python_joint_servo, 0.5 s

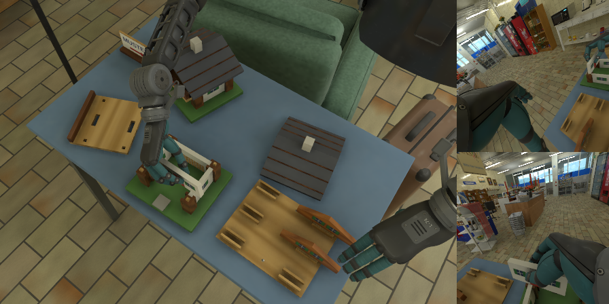R joints 69 70 -77 90 117 -37 13, 611 -306 153, -3 68 -73, 100 4 0, 9, tips 15 34 125, 21 58 126, 4 58 126, -13 57 122. L joints 68 33 -43 104 59 -90 28, 577 103 307, 3 -8 -100, -90 44 -6, 96, tips 15 12 123, 21 -106 124, 4 -106 125, -13 -107 122. Torso joints 328. Base. Camera 878 11 960, -41 -28 -87, -58 82 1
right.servo_j([1.202, 1.214, -1.342, 1.565, 2.045, -0.643, 0.229])
right.gripper.move(0.009)
right.move_thumb(0.015, 0.034, 0.125)
right.move_index(0.021, 0.058, 0.126)
right.move_middle(0.004, 0.058, 0.126)
right.move_ring(-0.013, 0.057, 0.122)
left.servo_j([1.188, 0.578, -0.755, 1.813, 1.035, -1.563, 0.488])
left.gripper.move(0.096)
left.move_thumb(0.015, 0.012, 0.123)
left.move_index(0.021, -0.106, 0.124)
left.move_middle(0.004, -0.106, 0.125)
left.move_ring(-0.013, -0.107, 0.122)
torso.move(0.328)
base.move(0.000, 0.000, 0.000)

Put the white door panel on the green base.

right.servo_j([1.137, 1.160, -1.264, 1.358, 2.198, -0.748, -0.006])
right.gripper.move(0.000)
right.move_thumb(0.014, 0.040, 0.124)
right.move_index(0.021, 0.054, 0.124)
right.move_middle(0.004, 0.056, 0.125)
right.move_ring(-0.013, 0.055, 0.121)
